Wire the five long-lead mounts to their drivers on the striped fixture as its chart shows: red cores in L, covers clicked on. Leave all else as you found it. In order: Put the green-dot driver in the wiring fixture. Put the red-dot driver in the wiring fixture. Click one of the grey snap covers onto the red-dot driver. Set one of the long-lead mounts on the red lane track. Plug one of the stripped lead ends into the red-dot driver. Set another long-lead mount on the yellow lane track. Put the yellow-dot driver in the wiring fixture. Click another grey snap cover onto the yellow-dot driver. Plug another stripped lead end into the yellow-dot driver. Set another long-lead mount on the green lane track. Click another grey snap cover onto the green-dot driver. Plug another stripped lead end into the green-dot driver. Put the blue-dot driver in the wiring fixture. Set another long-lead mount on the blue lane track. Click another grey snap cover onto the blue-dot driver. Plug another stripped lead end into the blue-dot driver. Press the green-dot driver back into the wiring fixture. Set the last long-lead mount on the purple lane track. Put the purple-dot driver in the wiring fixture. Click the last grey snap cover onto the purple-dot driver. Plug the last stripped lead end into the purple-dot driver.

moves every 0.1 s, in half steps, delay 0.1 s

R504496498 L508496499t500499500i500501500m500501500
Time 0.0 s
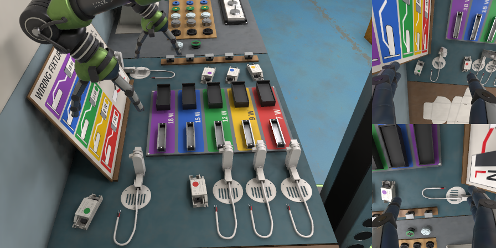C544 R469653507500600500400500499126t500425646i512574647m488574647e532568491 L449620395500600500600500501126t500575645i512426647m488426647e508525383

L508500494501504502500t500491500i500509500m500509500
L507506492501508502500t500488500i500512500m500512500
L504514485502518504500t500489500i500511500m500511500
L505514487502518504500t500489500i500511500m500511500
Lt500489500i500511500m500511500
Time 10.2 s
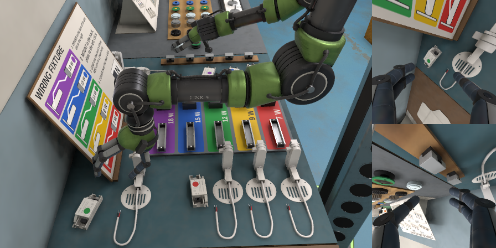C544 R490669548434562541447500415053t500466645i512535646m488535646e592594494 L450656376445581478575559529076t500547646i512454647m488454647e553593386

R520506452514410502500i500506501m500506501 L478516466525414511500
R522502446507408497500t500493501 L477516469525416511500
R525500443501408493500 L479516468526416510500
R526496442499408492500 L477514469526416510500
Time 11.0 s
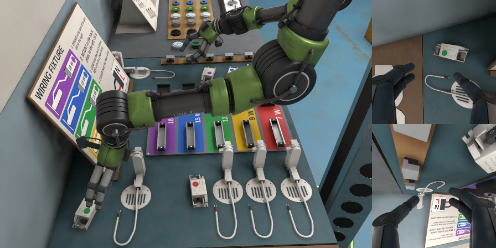C544 R496669529428561467547508412058t500462645i512537646m488537646e607594489 L442662364470585458503545589076t500547646i512454647m488454647e543591383

R534482458503416481500 L477514484529418511500
R534480463503420472500 L475514489529416511500
R533478467506424464500 L474514496529416511500
R530476473508432459500 L473514503529418511500
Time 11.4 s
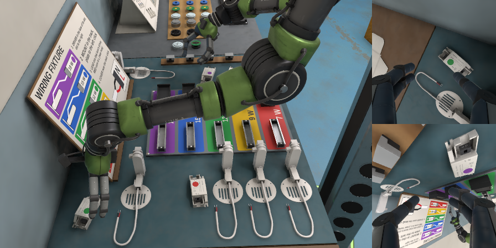C544 R502667520458567440583502444058t500462645i512537646m488537646e601594494 L438665361484591461458530586076t500547646i512454647m488454647e537589381

R527476481510440460500 L473514508531418510500
R518480487507458468500 L472516515532420512500
R513486494506474480500 L472518520532422512500
L473520523528432514500
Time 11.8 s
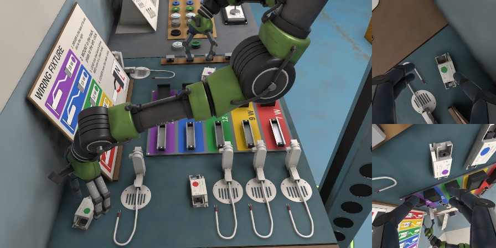C544 R507664516496576435596484476058t500462645i512537646m488537646e593593499 L433668362496596473421513559076t500547646i512454647m488454647e532587381

R504494498500494496500 L479522521523444512500
R502498499 L487518515515464509500
L493512508
hold
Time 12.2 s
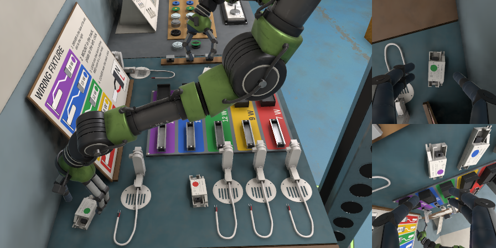C544 R508663516503576436596480481058t500462645i512537646m488537646e591593500 L429672366497599485404501530076t500547646i512454647m488454647e528585381

L501502502501498502500
hold
hold
hold
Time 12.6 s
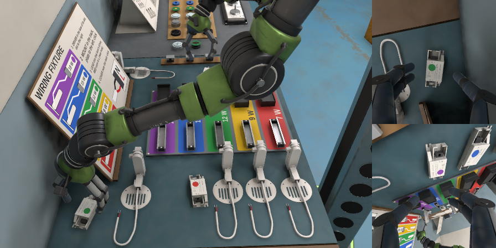C544 R508663516504576435596480481058t500462645i512537646m488537646e591593500 L429673367496599487404500527076t500547646i512454647m488454647e527585381

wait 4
L503498501
R504496500
hold
hold
R502500499
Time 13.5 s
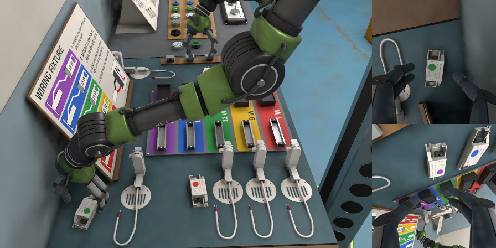C544 R508663516504576435596480481058t500462645i512537646m488537646e591593500 L429673367496599487404500527076t500547646i512454647m488454647e527585381

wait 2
L503502501t500495500i500504500m500504500
L501506502
L500516504i500505500m500505500
L500526504t500495500i500505500m500505500
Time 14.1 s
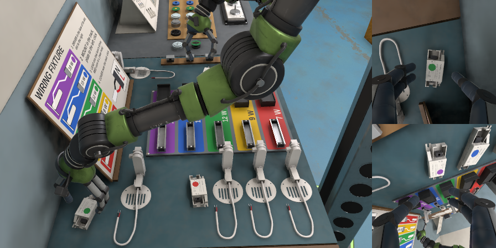C544 R508663515504576435596480481058t500462645i512537646m488537646e591593500 L429674367496599487404500527069t500543646i512457647m488457647e527585381

L499532503t500495500i500505500m500505500
L501534502t500495500i500505500m500505500
L503526501t500495500i500505500m500505500
L503516501t500495500i500505500m500505500
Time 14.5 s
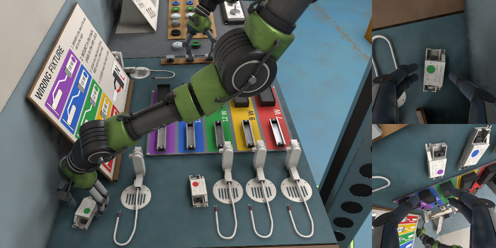C544 R508663516504576435596480481058t500462645i512537646m488537646e591593500 L428679367496599487404500527059t500538646i512463647m488463647e523583380

Lt500495500i500505500m500505500
Lt500495500i500505500m500505500
Lt500495500i500506500m500506500
L502498499t500495500i500506500m500506500
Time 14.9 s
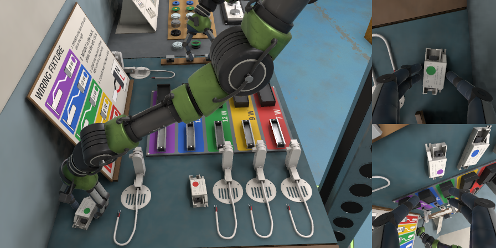C544 R508663515504576435596480481058t500462645i512537646m488537646e591593500 L428681368496599487404500527048t500533646i512468647m488468647e522582380

Lt500495500i500506500m500506500
Lt500495500i500506500m500506500
Lt500494500i500506500m500506500
Lt500494499i500505499m500505499
L502492499t500483494i500514496m500514496
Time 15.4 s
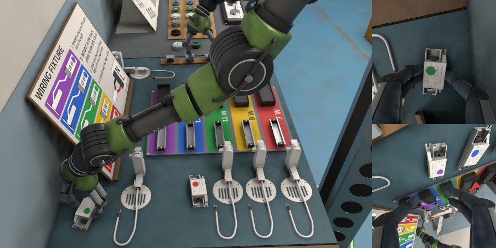C544 R508663516504576435596480481058t500462645i512537646m488537646e591593500 L428681367496599487404500527037t500528646i512474648m488474648e522582380

L502484499t500472487i500523491m500523491
L503466501500502500500t500468485i500525490m500526490
L511446504501508497500i500527490m500527490
L531430510500522496500
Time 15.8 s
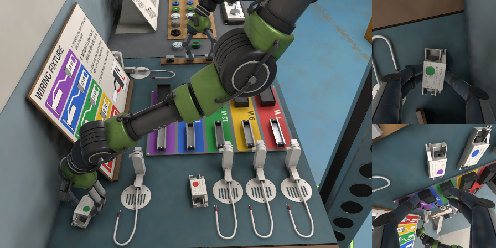C544 R508663515504576435596480481058t500462645i512537646m488537646e591593500 L428678367496599487404500527033t500525644i512475647m488475647e523583380

L555420519501540493500t500470487
L578418537501560493500
L591418555503576492500
L596426575504586494500
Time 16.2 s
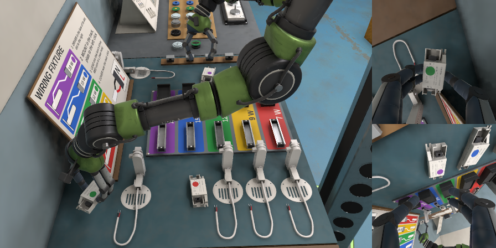C544 R508663515504576435596480481058t500462645i512537646m488537646e591593500 L437665371496599488413503550033t500525644i512475647m488475647e536589382

L592434592505590496500
L589450609505592496500
L588464621505592498500
L590482631505592498500
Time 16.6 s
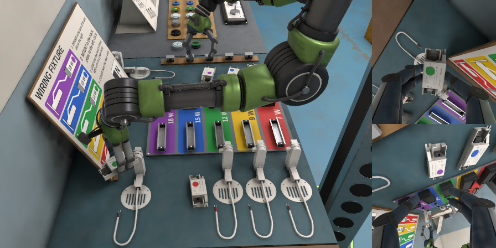C544 R508663516504576435596480481058t500462645i512537646m488537646e591593500 L452655387493599492449504586033t500525644i512475647m488475647e550593384

L590494635504590498500
L591506637504590498500
L593512638504590498500
L595518637505590498500
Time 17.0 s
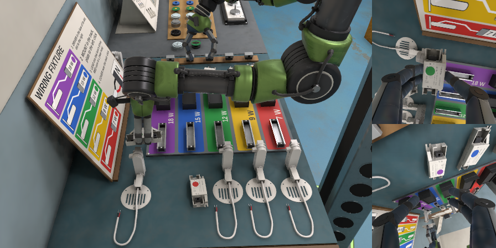C544 R508663516504576435596480481058t500462645i512537646m488537646e591593500 L467654409491600497498503600033t500525644i512475647m488475647e558594387

L597520636505590498500
L597522636505590498500
L597522636506590499500
L598522634506588499500
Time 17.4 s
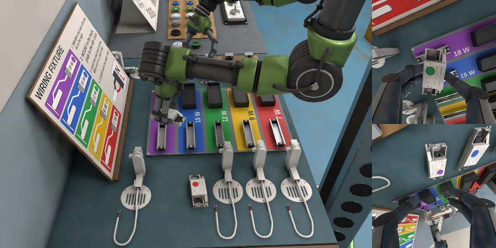C544 R508663516504576435596480481058t500462645i512537646m488537646e591593500 L483657432492600503548501588033t500525644i512475647m488475647e561594389

L600522633506588499500
L601522632506588499500
L603522631506588499500
L603526627507586501500
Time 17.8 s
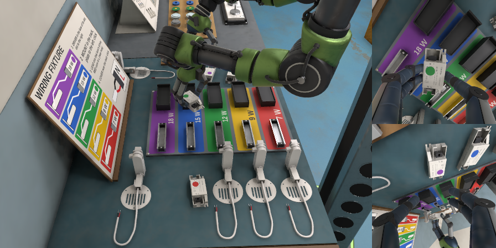C544 R508663516504576435596480481058t500462645i512537646m488537646e591593500 L499661454495599509585500553033t500525644i512475647m488475647e559594392

R502498499 L599528622505580502500
L587534599504568500500
L567534575503552501500
L542528545503532501500
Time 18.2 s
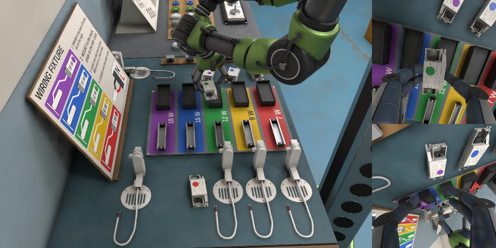C544 R508663516504576435596480481058t500462645i512537646m488537646e591593500 L515666473498599513599500512033t500525644i512475647m488475647e555593400

L521518523
hold
hold
hold
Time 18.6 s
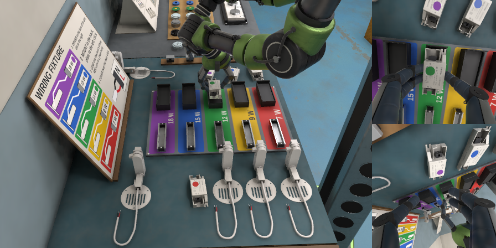C544 R508663516504576435596480481058t500462645i512537646m488537646e591593500 L518669477499599514600500502033t500525644i512475647m488475647e554592404

L501500497
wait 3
Lt500471488i500527489m500527489
hold
hold
L501500497
hold
hold
L501498497
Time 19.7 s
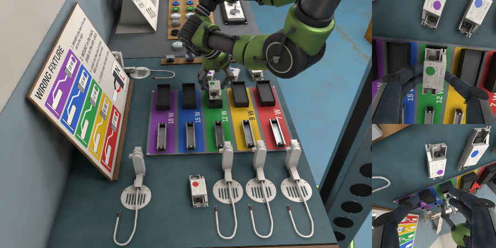C544 R508663516504576435596480481058t500462645i512537646m488537646e591593500 L518669477500599514600500502033t500525645i512475647m488475647e554592404

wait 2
L502500499
L502502499
L503508501499500503500
L503512503500500504500
L502514505500500504500
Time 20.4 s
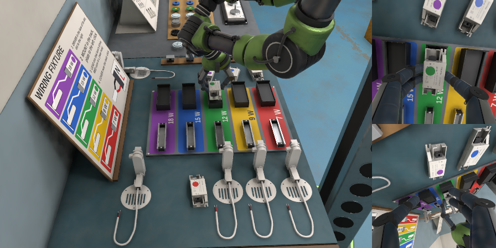C544 R508663516504576435596480481058t500462645i512537646m488537646e591593500 L518670477499599514600500502033t500525645i512475647m488475647e554592404

L502514505
L502512504
L503510501
L503508501
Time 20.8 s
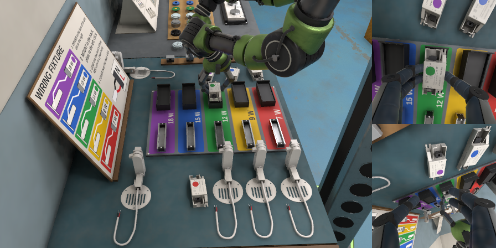C544 R508663516504576435596480481058t500462645i512537646m488537646e591593500 L518673478497599513600502502033t500525645i512475647m488475647e553591405

L502506499
L502504499
L502502499
hold
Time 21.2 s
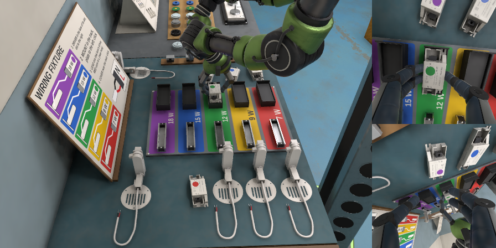C544 R508663516504576435596480481058t500462645i512537646m488537646e591593500 L519674478497599514600502502033t500525645i512475647m488475647e553591406

hold
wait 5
Lt500485496i500514496m500514496
L502498499t500501500i500501500m500501500
Lt500501500i500499500m500499500
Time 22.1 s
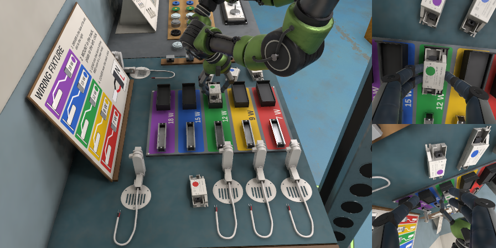C544 R508663516504576435596480481058t500462645i512537646m488537646e591593500 L519674478497599514600503502034t500526645i512475647m488475647e553591406

Lt500502500i500497500m500497500
L502496499t500502500i500496500m500496500
L502492499t500508500i500491500m500492500
L498478496t500517500i500484499m500484499
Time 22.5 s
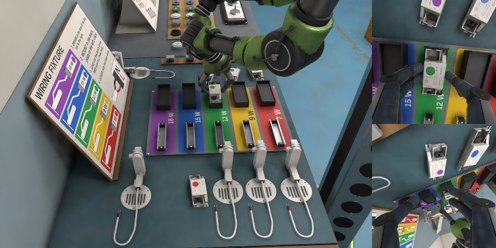C544 R508663516504576435596480481058t500462645i512537646m488537646e591593500 L519674478497599514600502502041t500529645i512471647m488471647e553591406

L496466491498496501500t500517500i500484499m500484499
L481458473497480499500
L463460453495462498500i500494500m500494500
L445470428492442497500
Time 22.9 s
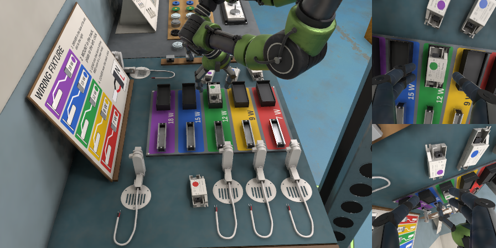C544 R508663516504576435596480481058t500462645i512537646m488537646e591593500 L517668476497599513600502508073t500546645i512456646m488456646e554592404

L433480410489428496500
L425488398489418494500
L423494394489416494500
L424498392490414493500
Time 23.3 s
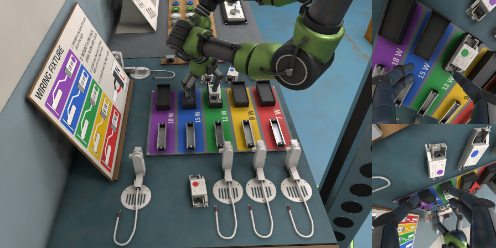C544 R508663516504576435596480481058t500462645i512537646m488537646e591593500 L505665462496600505588501547076t500547645i512454647m488454647e557593397

L424500392489414496500
L425500389489412496500
L425500389490412498500
L425500389492412497500
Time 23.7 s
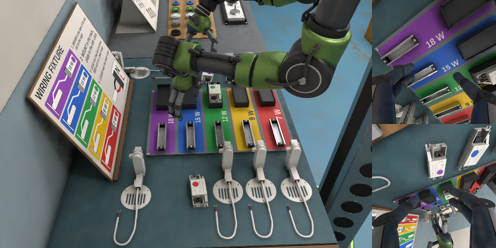C544 R508663516504576435596480481058t500462645i512537646m488537646e591593500 L492665443499600498554502584076t500547645i512454647m488454647e559594392

L427500388492414497500
L427498388493414499500
L427498388493412499500
L426498386493412499500
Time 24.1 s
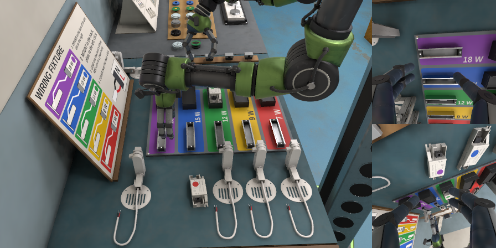C544 R508663516504576435596480481058t500462645i512537646m488537646e591593500 L480665425503600495507505600076t500547645i512454647m488454647e560594389

L424498385494412501500
L423498383496412500500
L423498383496412502500
L427498384498412501500
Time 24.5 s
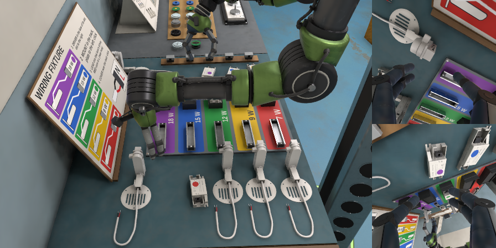C544 R508663516504576435596480481058t500462645i512537646m488537646e591593500 L467665406508600495457507590076t500547645i512454647m488454647e557594388

L436500382498414501500
L449500378498414501500
L461502375498414501500
L469504374499412503500
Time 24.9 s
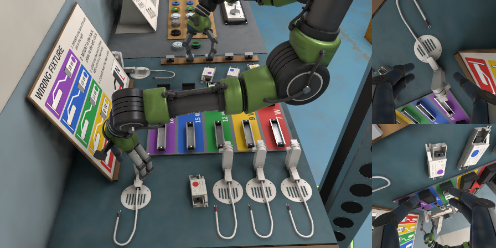C544 R508663516504576435596480481058t500462645i512537646m488537646e591593500 L457665386510600500419508557076t500547645i512454647m488454647e551593385

L476506375501414502500
L483506380502418504500
L485504390502426504500
L490502419502446504500
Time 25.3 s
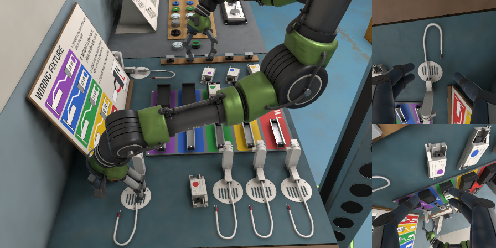C544 R508663516504576435596480481058t500462645i512537646m488537646e591593500 L453666365508600506401507512076t500547645i512454647m488454647e548592382

L494502448499466503500
L499500474
L500498489498492501500
hold
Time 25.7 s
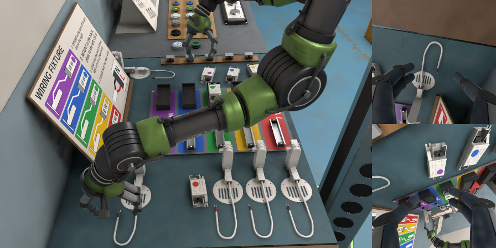C544 R508663515504576435596480481058t500462645i512537646m488537646e591593500 L451667357505600508400506492076t500547645i512454647m488454647e547592380

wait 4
L503498501
hold
hold
B498498500
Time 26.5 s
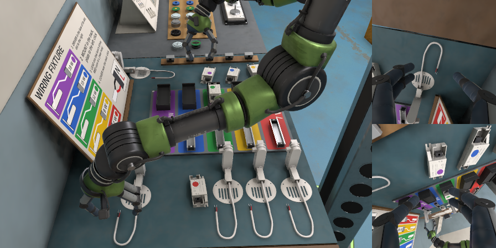C544 R508663516504576435596480481058t500462645i512537646m488537646e591593500 L451667356505600508401506491076t500547645i512454647m488454647e547592380

B491491500
L503498503 B482481501
R508498503501500502500 B473471501
B466464501
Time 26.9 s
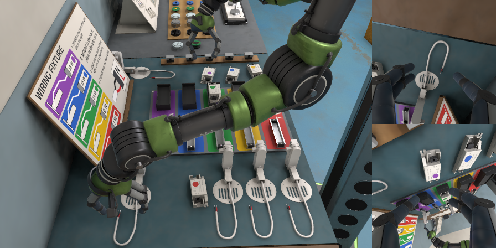C544 R513663518504577436596479481058t500462645i512537646m488537646e596593503 L457668359505600508401506491076t500547645i512454647m488454647e552592382

B460459501
L505496502 B458456502
B458456502
B460459501
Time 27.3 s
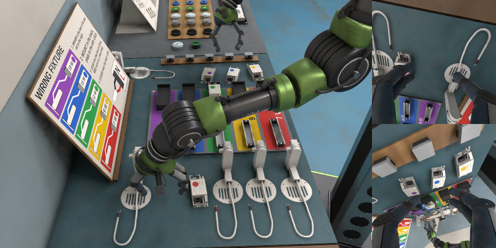C544 R537663530504577436596480482058t500462645i512537646m488537646e617593514 L481666371505600507401505490076t500547645i512454647m488454647e573592393

R497500499 B465463501
B471469501
B479478501
B488488500
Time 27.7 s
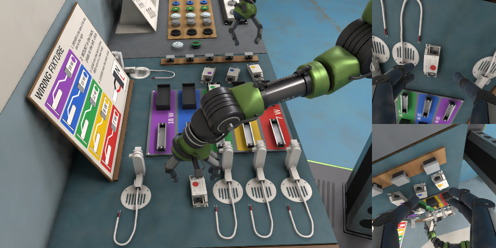C544 R555663540504576436596480482058t500462645i512537646m488537646e636593524 L500666381505600507401505490076t500547645i512454647m488454647e593592403

hold
hold
hold
hold
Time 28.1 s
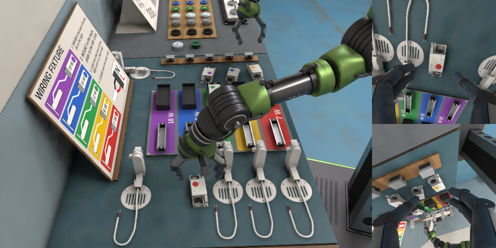C544 R557663541504577436596480482058t500462645i512537646m488537646e640593526 L501667381505600508401506490076t500547645i512454647m488454647e597592405

hold
hold
hold
hold
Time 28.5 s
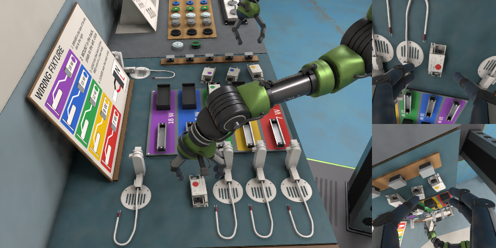C544 R557663541504577436596480482058t500462645i512537646m488537646e640593526 L502666381505600508401505490076t500547645i512454647m488454647e597592405

hold
hold
hold
hold
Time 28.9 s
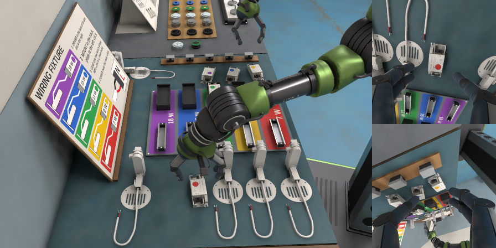C544 R557663541504577436596480482058t500462645i512537646m488537646e640593526 L501667381505600508401506490076t500547645i512454647m488454647e597592405

hold
R503504501 L503502501
R501512502 L500510500
R499524503 L497522499
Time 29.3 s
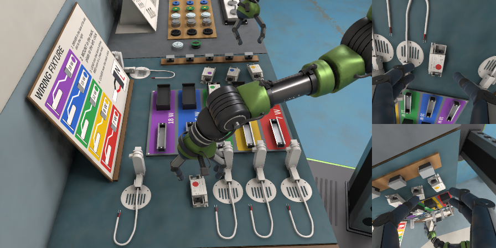C544 R557663541504577436596480482058t500462645i512537646m488537646e640593526 L502667381505600508401506490076t500547645i512454647m488454647e597592405

R499532503 L496530500
R501530502 L498528501
R503520501 L501520502
R503510501 L503510501
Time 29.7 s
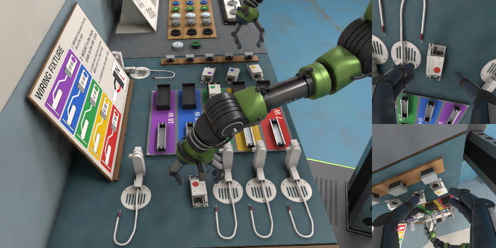C544 R557668541504577436596480482058t500462645i512537646m488537646e638593527 L501672381505600508401506490076t500547645i512454647m488454647e595591405

hold
hold
R502500499
hold
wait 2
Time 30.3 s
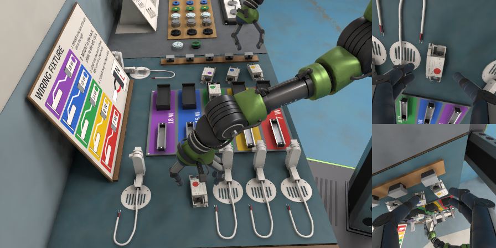C544 R557669541504577436596480482058t500462645i512537646m488537646e638593528 L501673381505600508401506490076t500547645i512454647m488454647e595591404

R503502501 L502502499t500494500i500505500m500505500
R503508501 L502506499500502500500
R502520504 L501516497i500505500m500505500
R500532504500498500500 L503526497500504500500t500495500i500505500m500505500
R500540504 L503534497t500495500i500505500m500505500
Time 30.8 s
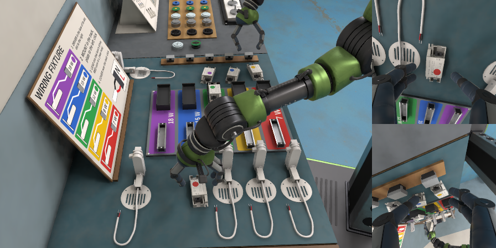C544 R557670541504577436596480482058t500462645i512537646m488537646e638593528 L501674381505600508401506491066t500542645i512458647m488458647e594591404

R501538502 L502536499t500495500i500505500m500505500
R503528501500498500500 L502528499t500495500i500505500m500505500
R503516501 L502518499t500495500i500505500m500505500
Lt500495500i500505500m500505500
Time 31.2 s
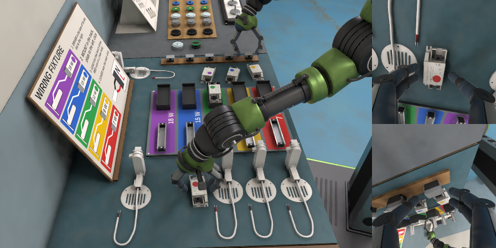C544 R557677542505576436596480483058t500462645i512537646m488537646e634592530 L501680381505600508400506492056t500536645i512463647m488463647e591590403

Lt500495500i500505500m500505500
Lt500495500i500505500m500505500
L503498501t500496500i500505500m500505500
Lt500496500i500505500m500505500
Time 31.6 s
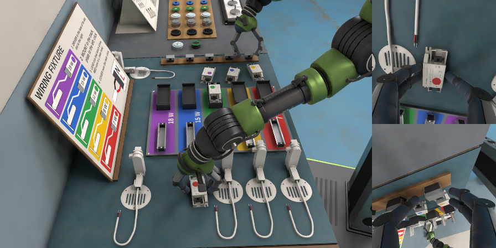C544 R557678542505576436597480484058t500462645i512537646m488537646e634591531 L501681381505600507400506492045t500531645i512469647m488469647e591590403

Lt500496500i500505500m500505500
Lt500496500i500505500m500505500
Lt500496499i500504499m500504499
L502494499t500484494i500513496m500513496
L500486500501500502500t500473488i500521492m500521492
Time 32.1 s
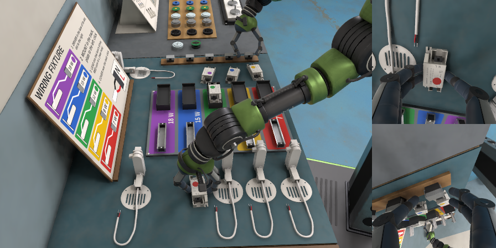C544 R557678542505577436597480484058t500462645i512537646m488537646e634591531 L501681381505600507400506492037t500527645i512473647m488473647e591590403

L502466504502500504500t500470486i500524491m500524491
L499452512503502507500t500470487i500525491m500525491
L494452540512506521500t500471488
L488462571520510535500t500472488
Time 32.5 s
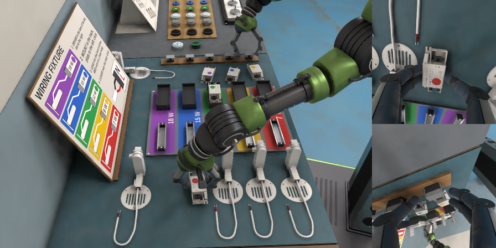C544 R557678542505577436597480484058t500462645i512537646m488537646e634591531 L501677381503600508400504492033t500525644i512474646m488474646e594591404

L485472608525510550500
L483478633525508559500
L495482649516504559500
L516482655507502554500
